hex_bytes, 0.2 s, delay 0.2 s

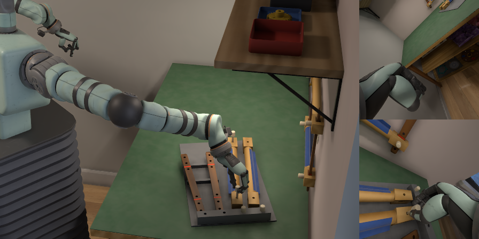R 163 1008 1237, 5 100 0, 68 -4 -73, 8, tips 13 29 104, 20 49 105, 5 51 104. L -455 927 2004, 0 100 0, -99 0 -10, 0, tips 18 -37 68, 15 -39 104, 5 -37 63. Base. Camera 1084, 0 53 85, 100 1 0

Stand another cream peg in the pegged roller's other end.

800800800800800800C1C8007BD802801858801800841803800800800800800800FFF800800800800800800800800800800800800
